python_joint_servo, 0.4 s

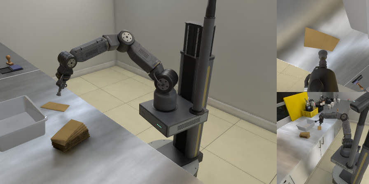R joints -123 -48 -111 82 -56 62 -61, 638 -169 67, 33 -10 -94, 91 -21 35, 40. Torso joints 290. Base. Camera 854 954 630, -47 -75 -45, -85 53 0
arm.servo_j([-2.141, -0.845, -1.942, 1.428, -0.973, 1.088, -1.064])
arm.gripper.move(0.040)
torso.move(0.290)
base.move(0.000, 0.000, 0.000)

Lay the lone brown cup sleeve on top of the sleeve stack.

arm.servo_j([-2.345, -1.037, -2.028, 1.094, -0.932, 1.370, -1.198])
arm.gripper.move(0.000)
